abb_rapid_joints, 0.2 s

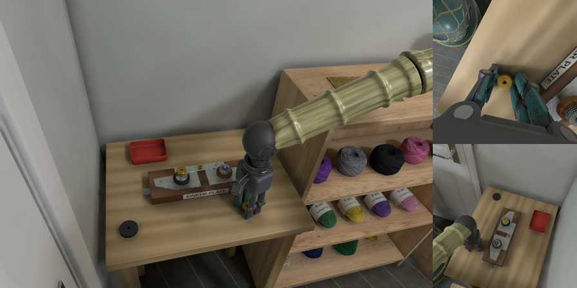R joints 129 37 45 121 -71 -60 -26, 619 -138 838, 0 0 -100, 100 4 0, 36. Torso joints 500. Base. Camera 242 250 1512, 62 -43 -66, -52 -85 7
MoveAbsJ [128.9,36.7,45.4,121.1,-70.8,-60.2,-25.5], vmax, fine, tool0;
g_MoveTo 35.8;
Set_torso [499.9];
Set_base [0.0,0.0,0.0];

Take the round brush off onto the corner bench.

MoveAbsJ [128.8,36.6,45.3,121.1,-70.9,-60.2,-25.6], vmax, fine, tool0;
g_MoveTo 36.4;
Set_base [0.1,0.0,0.0];
